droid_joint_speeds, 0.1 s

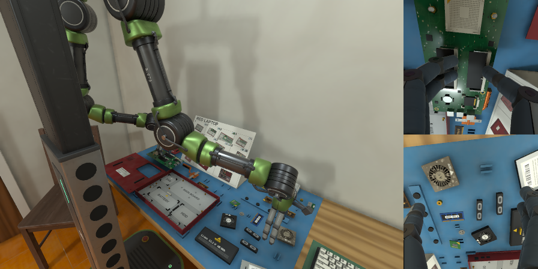R joints 74 9 73 40 -74 97, 271 -637 107, 0 0 -100, -100 0 0, 126, tips 0 -75 146, 12 74 147, -12 74 147. L joints -37 -18 96 -32 -49 -127, 349 73 77, 0 1 -100, 100 1 0, 33, tips 0 24 144, 12 -25 146, -12 -25 147. Torso joints 836. Base. Camera -248 -756 652, 68 61 -41, 67 -74 0

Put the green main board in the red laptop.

[0.00, 0.00, 0.00, 0.00, 0.00, 0.00, 0.00, 0.000, 0.000, 0.000, 0.000, 0.000, 0.000, 0.000, 0.000, 0.000, -0.63, 0.27, -0.22, -0.21, -0.40, 0.58, 0.86, 0.000, -0.015, -0.005, 0.000, 0.000, 0.000, 0.000, 0.000, 0.000, 0.000, 0.000, 0.000, 0.00]
